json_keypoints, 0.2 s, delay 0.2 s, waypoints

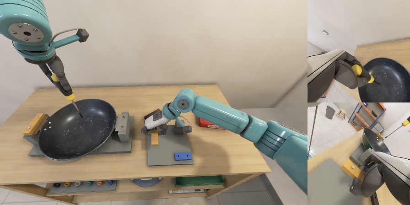R 429 -22 82, 0 0 -100, 2 100 0, 13, tips 18 27 107, 18 65 108, 6 44 64. L 479 270 334, 0 1 -100, -63 -77 0, 23, tips 15 -26 124, 23 -64 126, 6 -63 125. Base. Head -3 46. Camera 145 -4 576, 70 -4 -72, -5 -100 0
{"right": {"points": [428.9, -21.3, 201.7, 428.6, -37.9, 81.8, 429.1, -5.2, 81.7], "thumb": [17.8, 26.7, 106.8], "index": [17.6, 65.3, 108.0], "middle": [6.5, 43.7, 64.5]}, "left": {"points": [478.7, 268.9, 453.8, 465.1, 253.0, 333.7, 492.1, 286.0, 333.9], "thumb": [15.1, -25.7, 124.4], "index": [23.3, -63.9, 125.8], "middle": [6.0, -62.8, 125.4]}, "base": [0.0, 0.0, 0.000], "head": [-0.051, 0.798]}

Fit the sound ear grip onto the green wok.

{"right": {"points": [453.8, 38.3, 258.1, 453.4, 28.0, 138.2, 453.7, 48.0, 138.1], "thumb": [17.9, 34.3, 104.0], "index": [19.5, 56.4, 104.3], "middle": [6.5, 44.8, 62.8]}, "left": {"points": [479.7, 269.3, 454.0, 470.6, 259.1, 334.0, 488.2, 280.7, 334.0], "thumb": [17.4, -47.7, 118.2], "index": [22.3, -51.2, 121.8], "middle": [5.6, -54.5, 122.1]}, "base": [0.1, -0.5, 0.000], "head": [-0.062, 0.797]}
